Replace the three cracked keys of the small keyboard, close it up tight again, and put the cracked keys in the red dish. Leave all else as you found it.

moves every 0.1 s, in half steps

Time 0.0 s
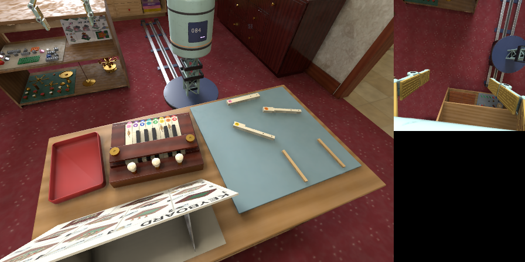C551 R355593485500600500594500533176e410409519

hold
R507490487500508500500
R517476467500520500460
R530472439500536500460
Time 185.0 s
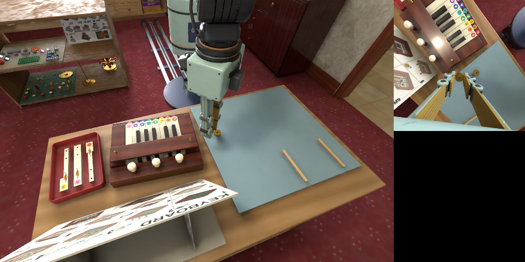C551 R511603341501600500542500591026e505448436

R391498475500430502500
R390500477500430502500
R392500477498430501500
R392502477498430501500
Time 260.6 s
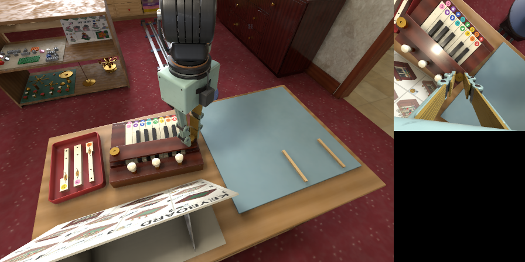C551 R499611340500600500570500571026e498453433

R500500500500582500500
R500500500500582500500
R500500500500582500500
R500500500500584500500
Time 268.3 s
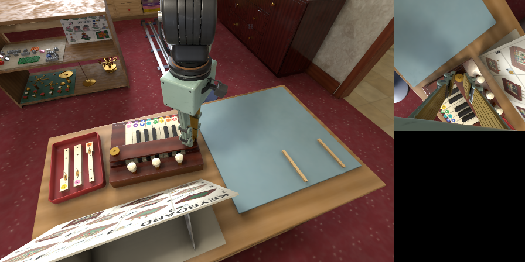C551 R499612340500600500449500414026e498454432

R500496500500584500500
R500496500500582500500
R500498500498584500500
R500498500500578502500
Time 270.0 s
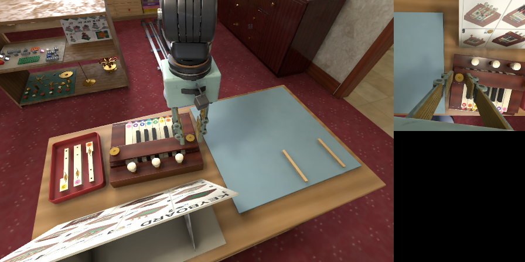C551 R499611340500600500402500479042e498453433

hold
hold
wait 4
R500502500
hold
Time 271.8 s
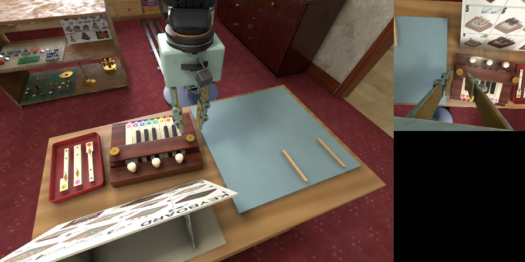C551 R499595342500600500403500474042e498443439

R499424570500446500540
R498444588502434500540
R500460597504428501540
R500470599506424501540
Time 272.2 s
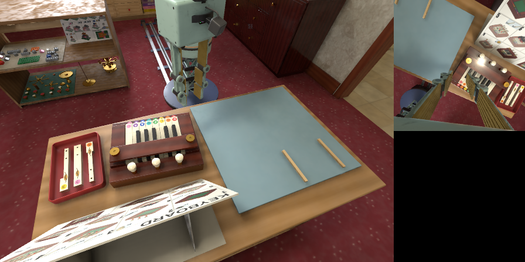C551 R499582359500600498425498434052e498424454

R498470597506426500537
R499478578506440500500
R499484560506456500500
R500494531506476501500
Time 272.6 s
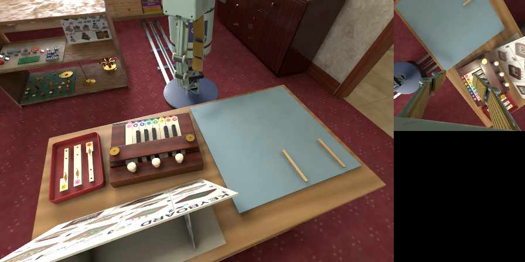C551 R499577376500600498461498408089e498413466

R500498510
R500502500504500499500
hold
hold
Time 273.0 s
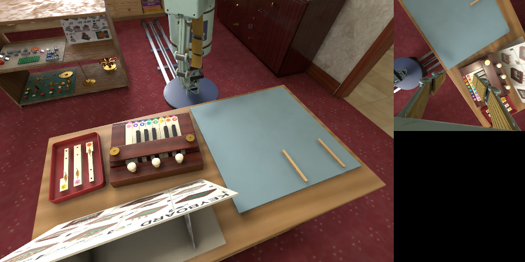C551 R499577378500600500465500406089e498413466

R500500498
hold
hold
hold
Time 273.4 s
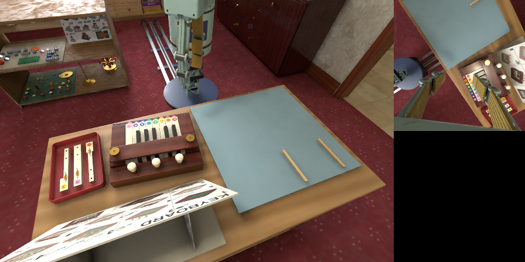C551 R499577377500600500465500406089e498413465

hold
hold
hold
hold
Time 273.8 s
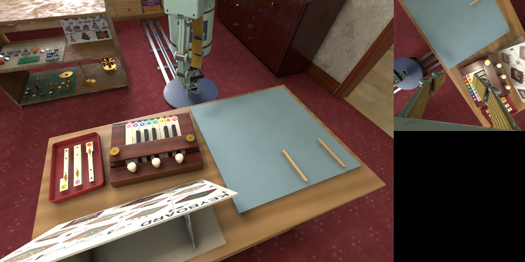C551 R499577378500600500465500406089e498413465

hold
hold
hold
hold
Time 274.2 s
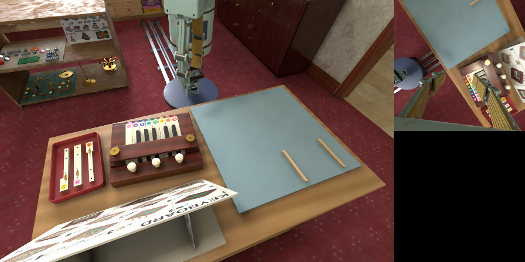C551 R499577378500600500465500406089e498413465

done
